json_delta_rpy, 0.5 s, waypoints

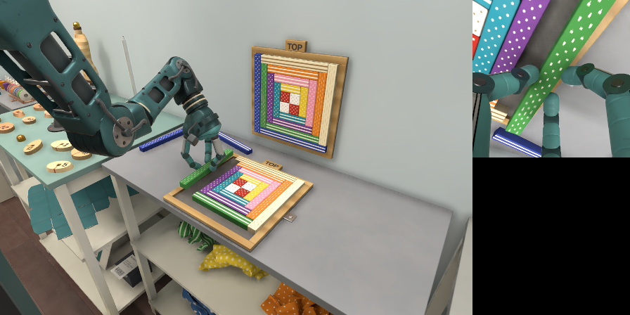R 381 237 50, 0 0 -100, -51 86 0, 27, tips 0 -23 152, 18 10 151, -18 11 151. Base. Camera 216 -421 472, 31 80 -52, 93 -38 -3

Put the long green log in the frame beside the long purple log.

{"arm": {"position": {"x": 2.0, "y": -2.6, "z": -5.1}, "rotation": {"roll": -0.5, "pitch": 0.1, "yaw": -2.1}, "grip": 0.08, "thumb": {"thumb_x": 0.0, "thumb_y": 11.0, "thumb_z": -4.5}, "index": {"index_x": -9.0, "index_y": -8.0, "index_z": -4.8}, "middle": {"middle_x": 7.1, "middle_y": -7.0, "middle_z": -4.0}}, "base": {"forward": 0.1, "left": 0.0, "turn_left": 0.0}}
